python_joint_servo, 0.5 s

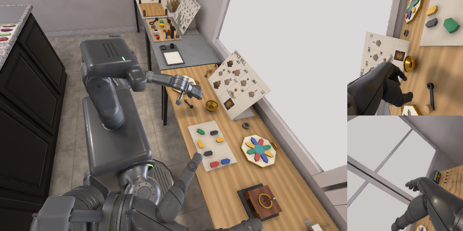R joints 82 131 21 143 110 -82 152, 142 -296 1437, 97 26 3, 26 -97 -2, 96, tips 15 -12 123, 21 106 124, 4 106 125, -13 107 122, -28 104 102. L joints 36 52 -41 122 29 -76 8, 474 262 933, 28 40 -87, -83 56 0, 20, tips 15 -22 125, 15 -71 125, 7 -43 74, -10 -40 66, -22 -39 60. Torso joints 320. Base. Camera 41 -303 1695, 27 51 -82, 92 -38 6
right.servo_j([1.428, 2.287, 0.367, 2.504, 1.920, -1.428, 2.661])
right.gripper.move(0.096)
right.move_thumb(0.015, -0.012, 0.123)
right.move_index(0.021, 0.106, 0.124)
right.move_middle(0.004, 0.106, 0.125)
right.move_ring(-0.013, 0.107, 0.122)
right.move_little(-0.028, 0.104, 0.102)
left.servo_j([0.635, 0.916, -0.721, 2.134, 0.507, -1.320, 0.134])
left.gripper.move(0.020)
left.move_thumb(0.015, -0.022, 0.125)
left.move_index(0.015, -0.071, 0.125)
left.move_middle(0.007, -0.043, 0.074)
left.move_ring(-0.010, -0.040, 0.066)
left.move_little(-0.022, -0.039, 0.060)
torso.move(0.320)
base.move(0.000, 0.000, 0.000)

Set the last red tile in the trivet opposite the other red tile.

right.servo_j([1.429, 2.287, 0.367, 2.504, 1.920, -1.428, 2.661])
left.servo_j([0.736, 0.700, -0.863, 2.183, 0.523, -1.374, -0.002])
left.move_thumb(0.015, -0.023, 0.125)
left.move_index(0.015, -0.070, 0.125)
left.move_middle(0.007, -0.044, 0.074)
left.move_little(-0.021, -0.039, 0.060)
